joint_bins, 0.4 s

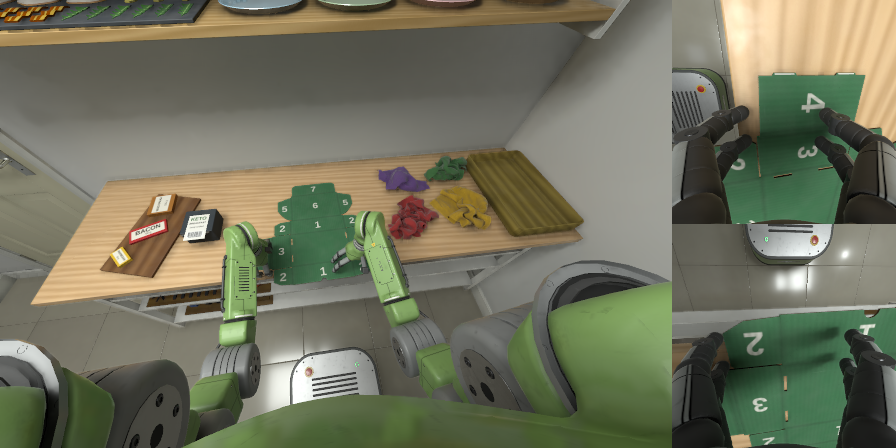R joints -8 -19 47 74 144 124 55, 439 -120 885, 0 12 -99, -1 99 12, 126, tips 19 -74 146, 18 74 147, -18 74 147, -18 -74 146. L joints 1 -15 40 77 145 110 -36, 495 204 884, 20 0 -98, 98 0 20, 76, tips 18 46 146, 18 -46 147, -18 -46 147, -18 45 147. Torso joints 819. Base. Camera 103 -10 1655, 56 -7 -83, -13 -99 0

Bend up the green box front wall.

129 124 137 131 120 141 120 255 128 128 128 128 128 128 128 128 128 128 128 128 129 125 136 132 122 141 120 151 128 128 128 128 128 128 128 128 128 128 128 128 128 128 128 128
